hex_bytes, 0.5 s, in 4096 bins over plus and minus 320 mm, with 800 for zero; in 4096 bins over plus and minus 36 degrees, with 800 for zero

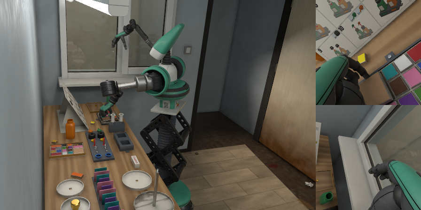R -279 411 2284, 0 100 0, -94 0 34, 96, tips 15 -12 123, 21 106 124, 4 106 125, -12 107 121, -28 104 102. L -320 895 1939, 11 99 -2, 93 -9 36, 38, tips 15 -8 124, 15 -78 125, 6 -45 63, -10 -43 56, -22 -42 51. Base. Camera 933, 3 36 93, 100 -9 0

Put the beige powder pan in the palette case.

8008008008008008000008008008008008008008008008008008008008008008008127EA805800800800C2D800800800800800800800800800800800800800800800800800800
